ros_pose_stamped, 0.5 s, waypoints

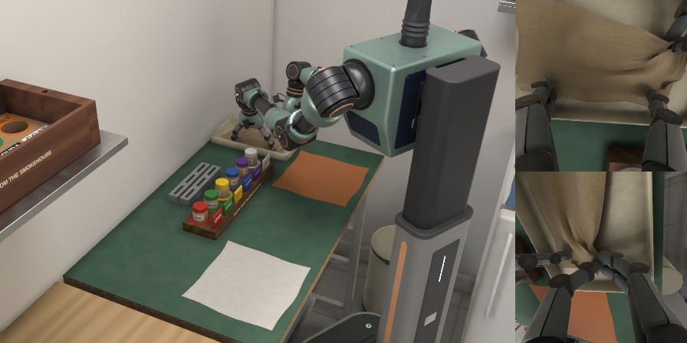R 598 -49 35, -9 27 -96, 31 -91 -28, 0, tips 0 -7 146, 12 4 147, -12 6 147. L 639 64 23, 15 -21 -97, -86 -51 -3, 126, tips 0 75 145, 12 -74 146, -12 -74 147. Base. Camera -906 1147 1106, 69 -49 -54, -57 -82 2
right_pose: {position: {x: 0.5982, y: -0.0488, z: 0.0347}, orientation: {x: -0.976, y: -0.164, z: 0.022, w: 0.140}}
right_gripper: {position: 0.0000}
right_thumb: {thumb_x: 0.0000, thumb_y: -0.0073, thumb_z: 0.1459}
right_index: {index_x: 0.0115, index_y: 0.0040, index_z: 0.1474}
right_middle: {middle_x: -0.0115, middle_y: 0.0061, middle_z: 0.1473}
left_pose: {position: {x: 0.6387, y: 0.0638, z: 0.0227}, orientation: {x: 0.862, y: -0.490, z: 0.119, w: 0.051}}
left_gripper: {position: 0.1261}
left_thumb: {thumb_x: 0.0000, thumb_y: 0.0751, thumb_z: 0.1452}
left_index: {index_x: 0.0115, index_y: -0.0739, index_z: 0.1465}
left_middle: {middle_x: -0.0115, middle_y: -0.0740, middle_z: 0.1467}
base: {forward: 0.0000, left: 0.0000, turn_left: 0.000}

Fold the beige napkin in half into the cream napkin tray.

right_pose: {position: {x: 0.6027, y: -0.0551, z: 0.0346}, orientation: {x: -0.976, y: -0.169, z: 0.022, w: 0.133}}
right_thumb: {thumb_x: 0.0000, thumb_y: 0.0161, thumb_z: 0.1330}
right_index: {index_x: 0.0115, index_y: -0.0154, index_z: 0.1369}
right_middle: {middle_x: -0.0115, middle_y: -0.0120, middle_z: 0.1378}
left_pose: {position: {x: 0.6392, y: 0.0639, z: 0.0214}, orientation: {x: 0.862, y: -0.490, z: 0.121, w: 0.048}}
left_thumb: {thumb_x: 0.0000, thumb_y: 0.0731, thumb_z: 0.1463}
left_index: {index_x: 0.0115, index_y: -0.0736, index_z: 0.1463}
left_middle: {middle_x: -0.0115, middle_y: -0.0739, middle_z: 0.1468}
